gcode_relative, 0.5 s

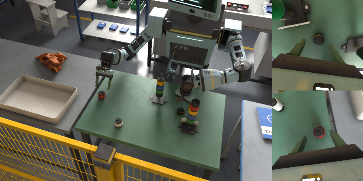R 485 -506 883, 59 1 -81, 1 -100 0, 78. L 479 51 877, 0 1 -100, -40 -92 -1, 78. Base. Camera 1543 65 2063, -67 -21 -72, -30 95 1

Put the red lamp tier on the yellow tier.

T1 G91 G1 X2.0 Y-8.8 Z-13.5 A-0.4 B0.3 C16.8 S71.8
